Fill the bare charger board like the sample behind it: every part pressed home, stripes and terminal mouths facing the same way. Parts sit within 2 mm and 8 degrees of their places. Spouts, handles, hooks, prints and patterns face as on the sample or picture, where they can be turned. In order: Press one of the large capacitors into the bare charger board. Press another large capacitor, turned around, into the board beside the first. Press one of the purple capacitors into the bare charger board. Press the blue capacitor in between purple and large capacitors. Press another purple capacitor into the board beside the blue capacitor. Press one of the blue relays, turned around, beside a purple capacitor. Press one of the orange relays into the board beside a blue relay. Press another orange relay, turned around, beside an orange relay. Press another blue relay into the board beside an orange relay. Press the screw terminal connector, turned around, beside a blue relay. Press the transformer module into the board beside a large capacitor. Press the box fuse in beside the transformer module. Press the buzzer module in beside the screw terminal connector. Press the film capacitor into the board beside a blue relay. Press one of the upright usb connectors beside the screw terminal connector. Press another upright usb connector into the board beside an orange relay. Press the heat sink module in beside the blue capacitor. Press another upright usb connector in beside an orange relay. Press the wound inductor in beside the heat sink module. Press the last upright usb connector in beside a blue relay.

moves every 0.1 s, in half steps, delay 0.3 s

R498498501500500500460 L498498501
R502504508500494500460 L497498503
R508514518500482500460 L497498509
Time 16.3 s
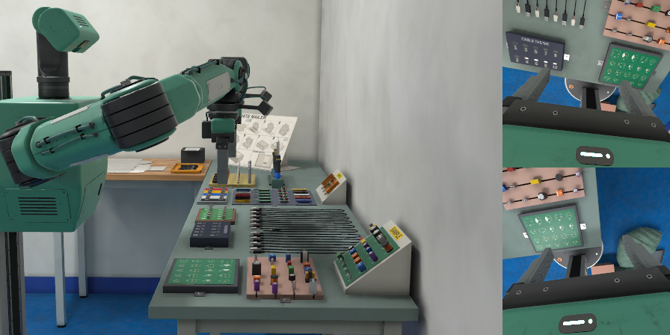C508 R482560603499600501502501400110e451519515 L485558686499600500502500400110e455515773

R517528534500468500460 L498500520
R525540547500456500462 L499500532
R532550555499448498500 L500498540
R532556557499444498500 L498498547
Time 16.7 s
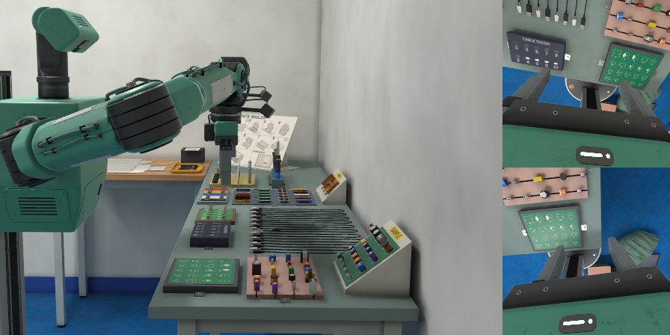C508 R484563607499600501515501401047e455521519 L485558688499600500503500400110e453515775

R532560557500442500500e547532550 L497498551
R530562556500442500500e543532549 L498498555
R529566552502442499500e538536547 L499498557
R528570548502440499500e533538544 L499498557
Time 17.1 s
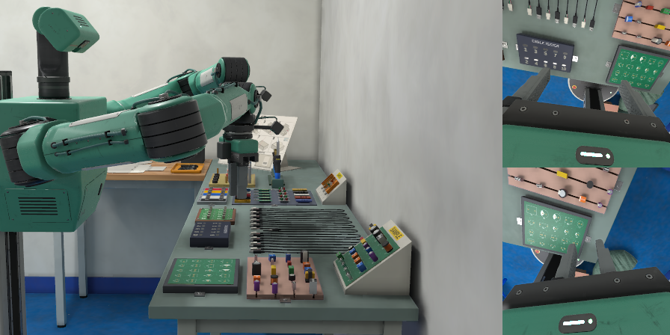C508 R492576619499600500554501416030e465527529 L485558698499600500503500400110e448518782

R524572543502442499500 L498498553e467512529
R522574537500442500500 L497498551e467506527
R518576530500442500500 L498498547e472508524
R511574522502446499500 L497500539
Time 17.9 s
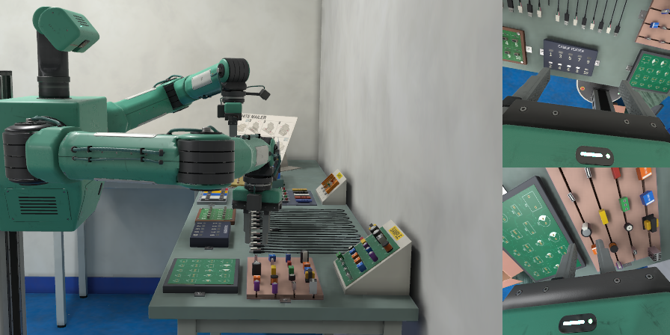C508 R501607636498600501599503484030e476544545 L485558720499600500502500400110e434523794

hold
hold
hold
hold
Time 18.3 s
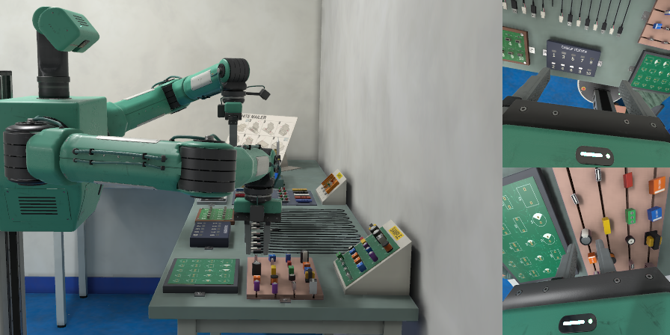C508 R501611636498600500600502492030e476545546 L485558721499600500502500400110e433523795

R497498497 L497496497
R497496497
R497496497 L497496497
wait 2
R497500499
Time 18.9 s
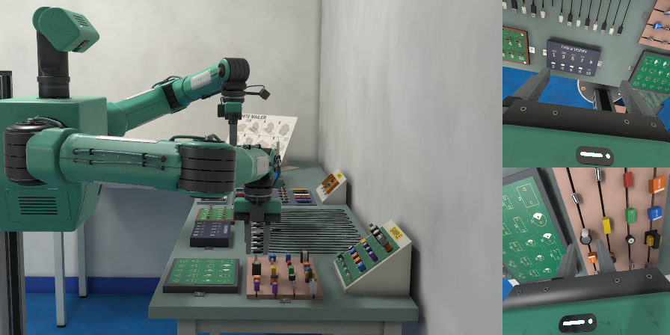C508 R501610636498600500600502492030e476545545 L485558721499600500502500400110e433523795

R498508501500496500500
R496518501500492500500
R498524501500492500500
R497526499
R497528499
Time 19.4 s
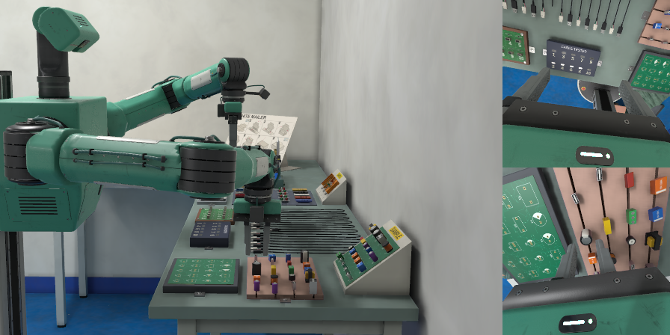C508 R501612636498600500600502495030e476546546 L485558721499600500502500400110e433523795

R497530499
R499524498
R499516498
R497508499
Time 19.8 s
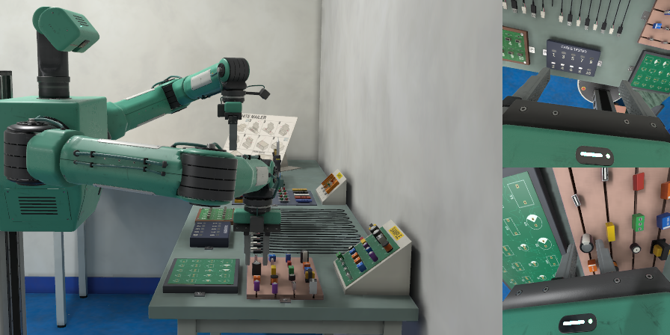C508 R500618636498600500600502496030e476549546 L485558721499600500502500400110e433523795

hold
hold
R497498499500500500470
hold
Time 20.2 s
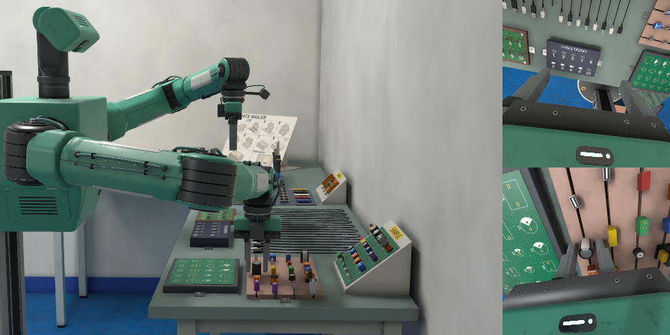C508 R501621636498600500600502496030e476551546 L485558721499600500502500400110e433523795

hold
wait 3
R497484499
R492472500
R470466503
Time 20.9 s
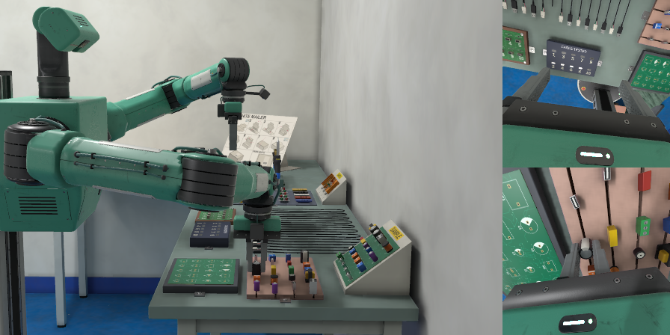C508 R501621636498600500600502496020e476551546 L485558721499600500502500400110e433523795

R445472507500498500500e499484496
R428482510502494499500e498488494
R423496509502494499500
R443508505500496500500 L497498497
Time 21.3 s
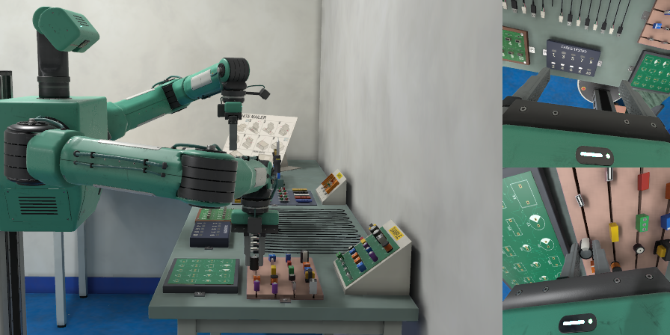C508 R498617636498600500600502496020e476549546 L485558721499600500502500400110e433523795

R468510504
R485508500 L497498499
hold
hold
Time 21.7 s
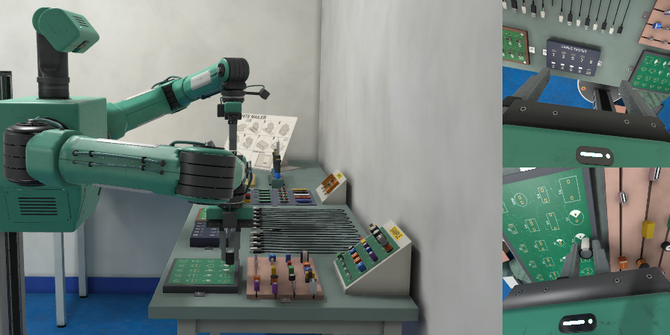C508 R483616638499600501600501500020e476549545 L485558721499600500502500400110e433523794

hold
R497504499500502500500
R499508498500504500500
R499508498
R497508497
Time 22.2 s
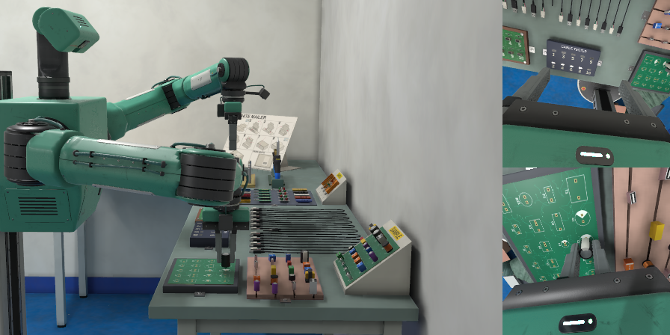C508 R482617638499600501600501500020e476549545 L485558721499600500502500400110e433523795

R497514499
R498516501
R498526501
R497532499
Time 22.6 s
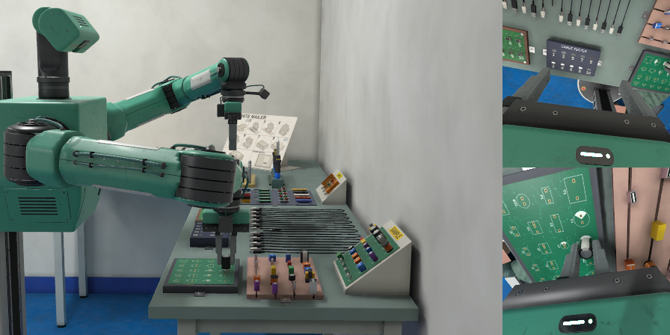C508 R482618638499600501600501499020e476550545 L485558721499600500502500400110e433523795

R497532499
hold
hold
R497512499
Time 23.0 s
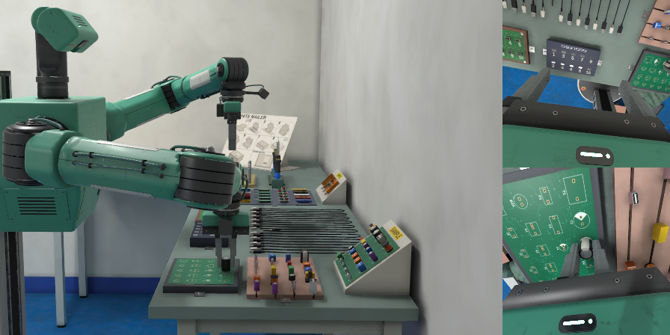C508 R482620638499600501600501499020e476551546 L485558721499600500502500400110e433523794

R497500499500500500510
R497498499
hold
hold
hold
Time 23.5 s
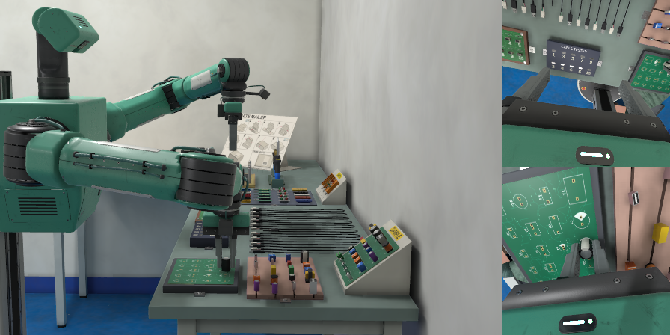C508 R482620638499600501600501500020e476551546 L485558721499600500502500400110e433524794

hold
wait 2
R497482499
R500464500500502500500
R504448501500508500500e502466499
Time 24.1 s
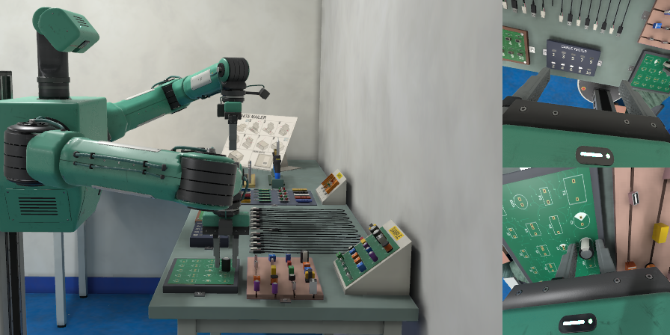C508 R482619639499600501600501499030e476551546 L485558721499600500502500400110e433523795

R512442505500518500500
R530456516500546500500
R550476524500574500500
R554492525499588498500
